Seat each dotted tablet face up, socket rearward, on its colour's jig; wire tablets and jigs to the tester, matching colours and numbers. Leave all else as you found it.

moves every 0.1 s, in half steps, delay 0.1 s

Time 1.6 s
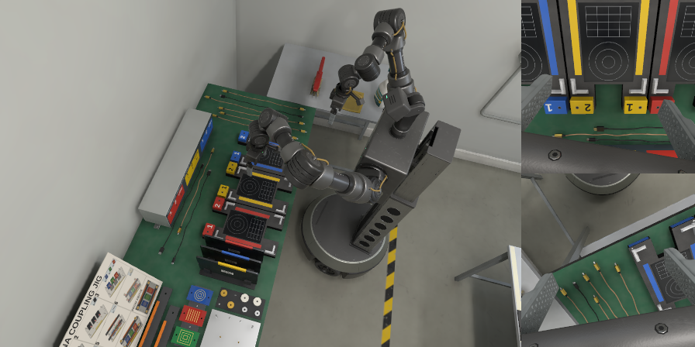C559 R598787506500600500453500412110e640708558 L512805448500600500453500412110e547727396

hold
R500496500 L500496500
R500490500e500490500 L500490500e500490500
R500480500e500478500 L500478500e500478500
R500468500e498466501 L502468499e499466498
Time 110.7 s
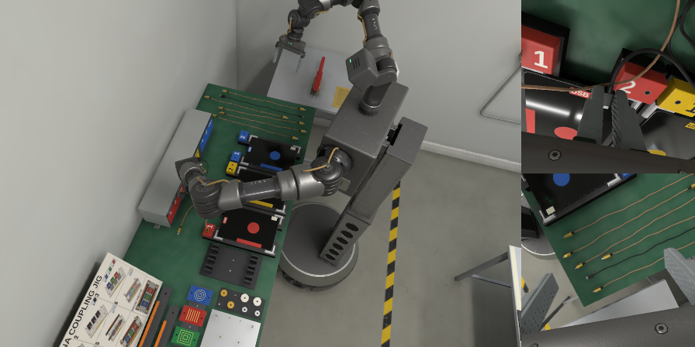C559 R543774563483594470413500549110e616699594 L467845413533594494517501598011e472743376

L524554470502512499500
L518528487
hold
hold
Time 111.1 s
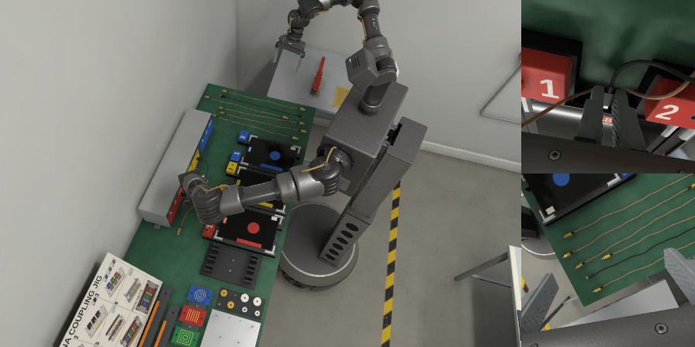C559 R543775563483594470413500549110e616699594 L471855407533594492525499597011e474750374

hold
hold
hold
hold
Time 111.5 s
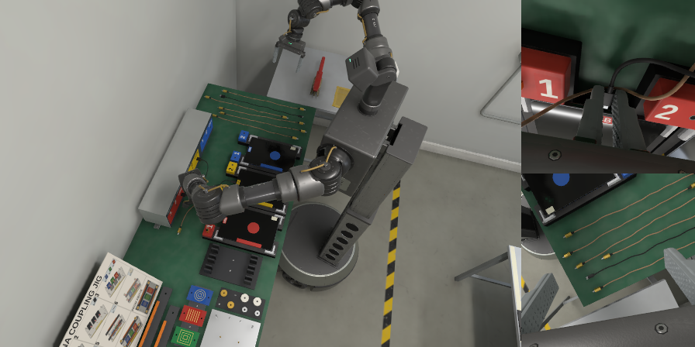C559 R543775563483594470413500549110e616699594 L471855407533594492525499597011e474750374

L505500498
L510500498
L514500496
L514500496
L521500493
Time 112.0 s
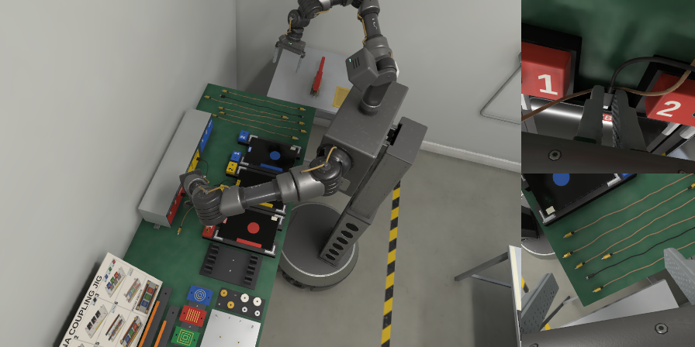C559 R543775563483594470413500549110e616699594 L472855407533594492525499597011e474750372

L529500491
L537500490
L543500488497502493500
L543500488
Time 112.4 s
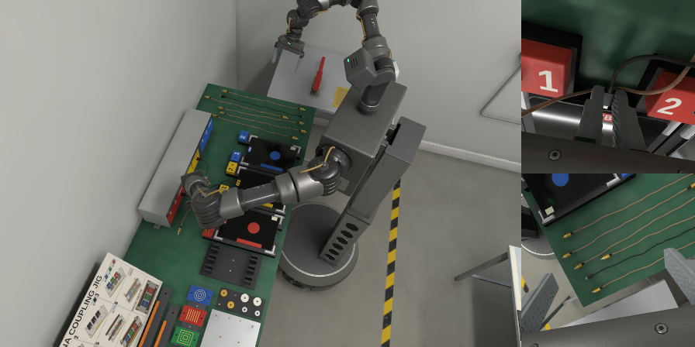C559 R542775563484594470413501549110e616699594 L472855407529595493525500597011e475750369

L537500490
L524502494
L510502498
L507502497
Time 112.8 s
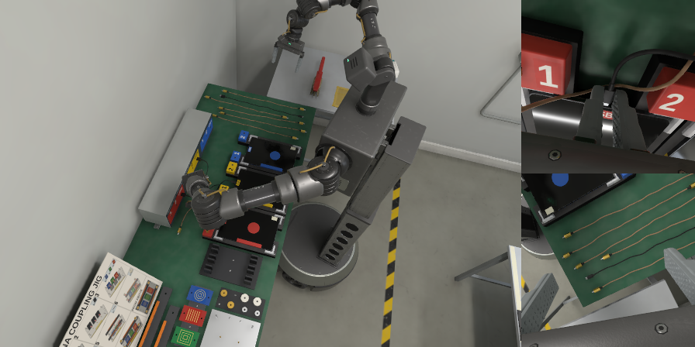C559 R542775563484594470413501549110e616699594 L473855407530595492525500597011e475750369

hold
hold
hold
hold
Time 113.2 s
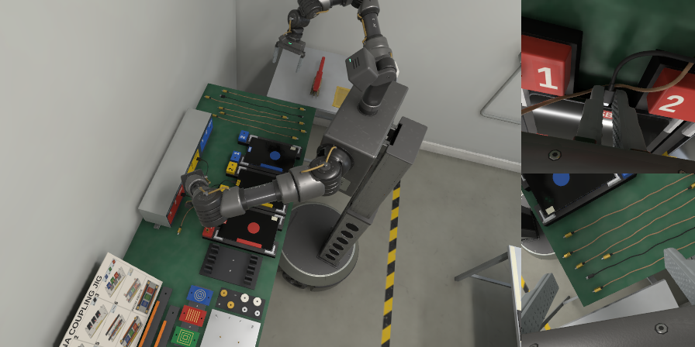C559 R543775563483594470413500549110e616699594 L473855407532594492525500597011e475750371

L507502497
L503502497
L497502499
L494502501
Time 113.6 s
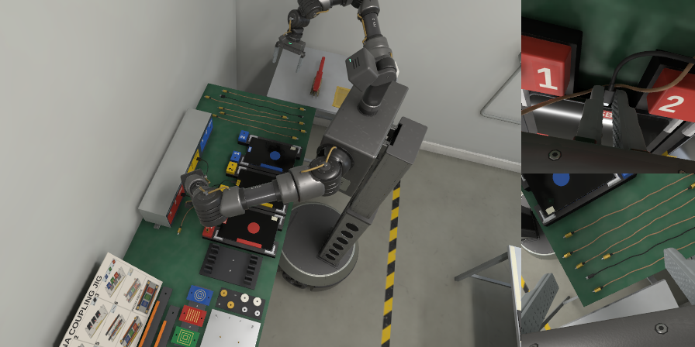C559 R543775563483594470413500549110e616699594 L473855407533594492526500597011e474750372

L489500500
hold
hold
hold
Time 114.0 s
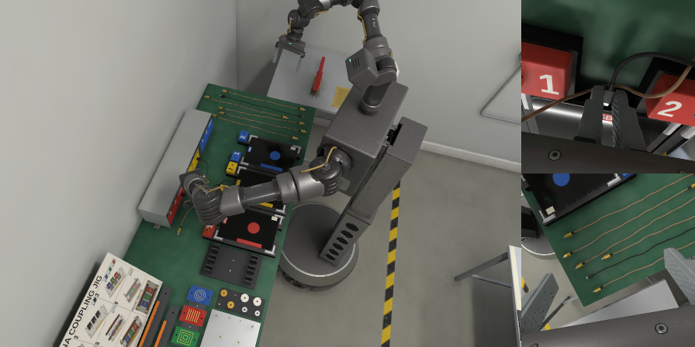C559 R543775563483594470413500549110e616699594 L472855407533594491526500597011e474751373

hold
L506500499499500498500
L510500498498500496500
L512500497498500496500
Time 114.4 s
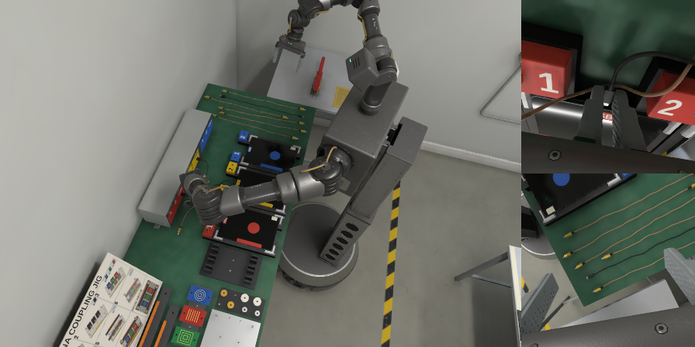C559 R543775563483594470413500549110e616699594 L472855407534594491526500597011e474751373

L512500497
L520500496
L529500491
L535500491
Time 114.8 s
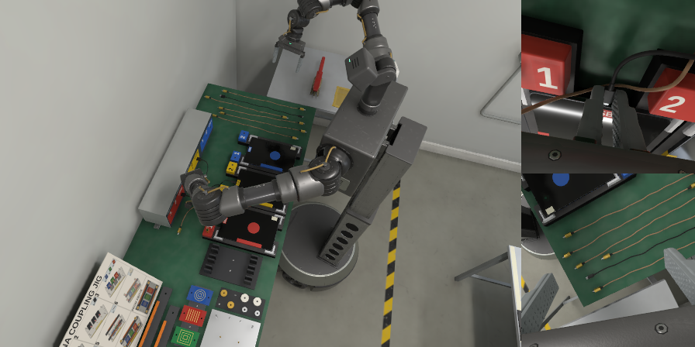C559 R543775563484594470413500549110e616699594 L474855406533594491526501597011e474751372

L539500489
L540500491499500492500
hold
hold
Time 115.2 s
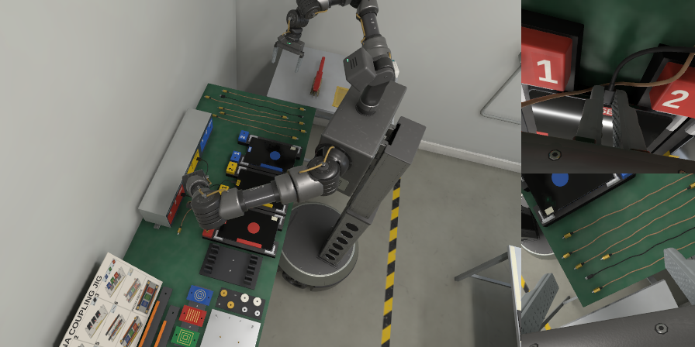C559 R542775563484594470413501549110e616699594 L475855406531595491525500597011e475750369

hold
L518500496
L506500499
L502500499
L502500499
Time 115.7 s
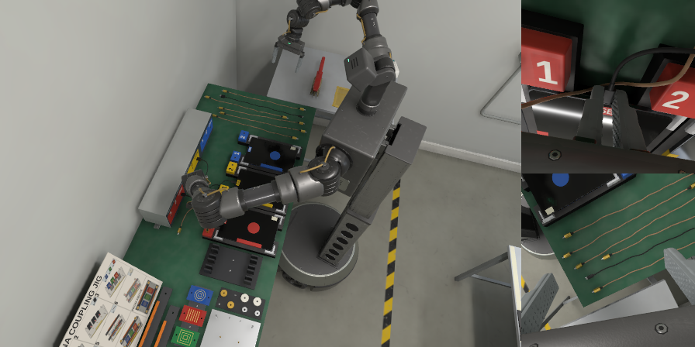C559 R543775563484594470413500549110e616699594 L475855406534594491525500597011e475751371

L501500497
hold
L502500499
hold
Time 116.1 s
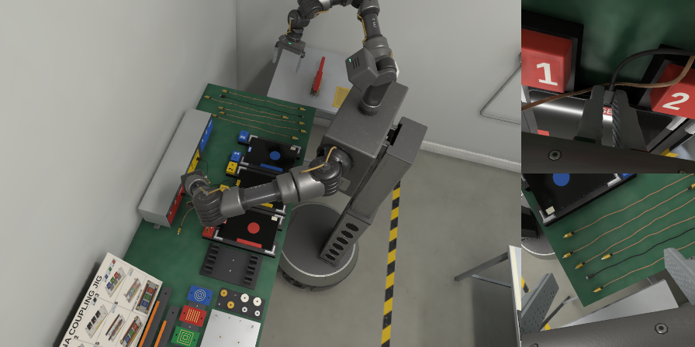C559 R543775563483594470413500549110e616699594 L475855406535593491525500597011e474751372

hold
L502500499500500500510
hold
L500500500
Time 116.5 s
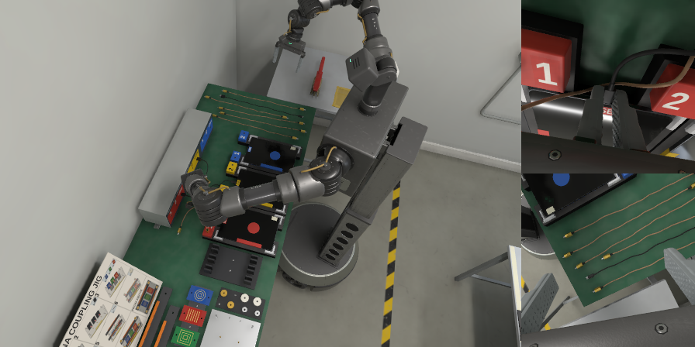C559 R543775563483594470413500549110e616699594 L475855406535593491526500597011e474751372

hold
L494486501
L486462502
L475432502495490504540
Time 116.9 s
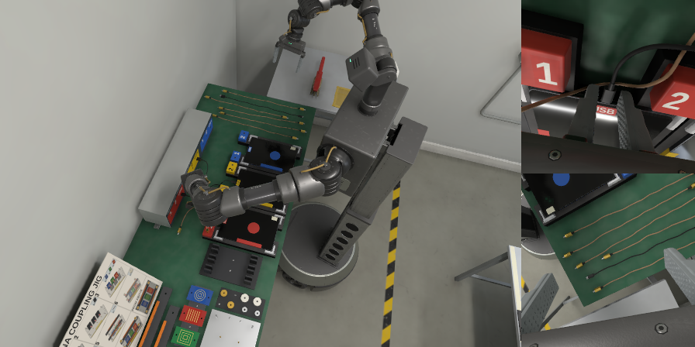C559 R543775563483594470413500549110e616699594 L474854406535593490526500597021e474751372

L466406498489474509540e492432488
L460408489482460514540e495424489
L456428485478450521534e497436493
L453456479476442524500e501454497
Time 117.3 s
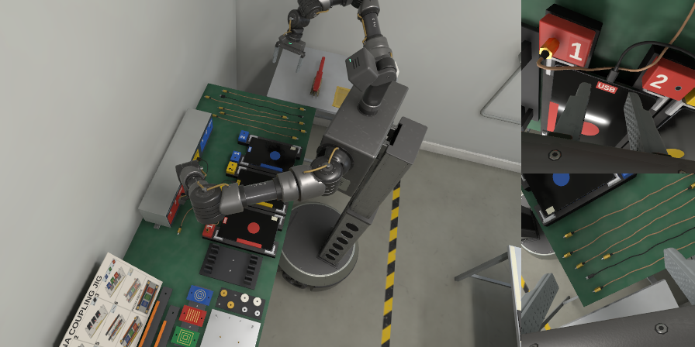C559 R543774563483594470413500549110e616699594 L468838406531595490510508599043e473739370

L449474479476440526500
L449486479479440527500
L449496479482440528500
L451504478484440529500
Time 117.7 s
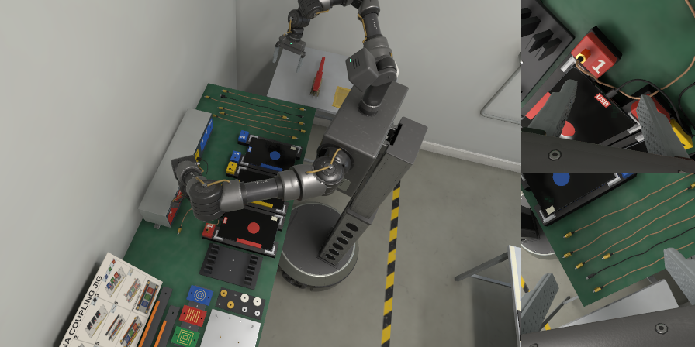C559 R543775563483594470413500549110e616699594 L458831401519597485467521592063e473733369

L449512479485438531500
L451522478487440530500
L449532479490440531500
L448544482491440530500
